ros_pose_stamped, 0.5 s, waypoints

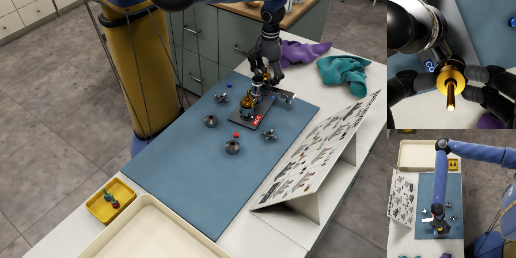R 596 109 92, 0 0 -100, -98 20 0, 33, tips 0 -30 159, 15 26 160, -15 25 159. Camera 1189 -670 885, -54 39 -74, 64 76 -7
pose: {position: {x: 0.5960, y: 0.1093, z: 0.0915}, orientation: {x: 0.633, y: -0.774, z: 0.001, w: 0.000}}
gripper: {position: 0.0330}
thumb: {thumb_x: 0.0000, thumb_y: -0.0305, thumb_z: 0.1589}
index: {index_x: 0.0152, index_y: 0.0256, index_z: 0.1596}
middle: {middle_x: -0.0152, middle_y: 0.0245, middle_z: 0.1594}

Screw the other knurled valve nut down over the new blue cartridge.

pose: {position: {x: 0.5961, y: 0.1105, z: 0.0913}, orientation: {x: 0.920, y: -0.392, z: 0.000, w: 0.000}}
gripper: {position: 0.0354}
thumb: {thumb_x: 0.0000, thumb_y: -0.0309, thumb_z: 0.1586}
index: {index_x: 0.0152, index_y: 0.0278, index_z: 0.1595}
middle: {middle_x: -0.0152, middle_y: 0.0264, middle_z: 0.1593}
